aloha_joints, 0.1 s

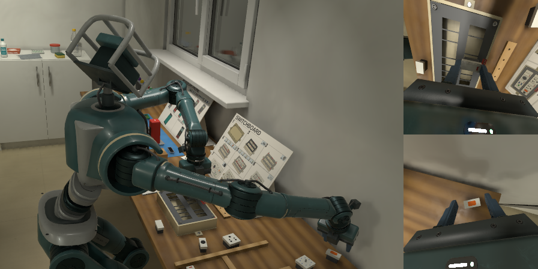R joints 86 46 -101 41 -60 53 -42, 667 -438 70, 47 24 -85, 46 -89 0, 62. L joints 101 7 -104 109 -84 74 9, 329 -41 92, 0 -1 -100, 100 -1 0, 44. Torso joints 271. Base. Camera -194 -1115 814, 41 83 -38, 91 -41 9
[1.759, 0.129, -1.822, 1.900, -1.467, 1.291, 0.156, 0.40, 1.497, 0.799, -1.771, 0.708, -1.047, 0.926, -0.734, 0.57, 0.271, 0.000, 0.000, 0.000]

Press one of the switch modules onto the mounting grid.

[1.732, 0.114, -1.848, 1.885, -1.492, 1.276, 0.168, 0.30, 1.497, 0.800, -1.771, 0.709, -1.047, 0.925, -0.733, 0.57, 0.271, 0.000, 0.000, 0.000]
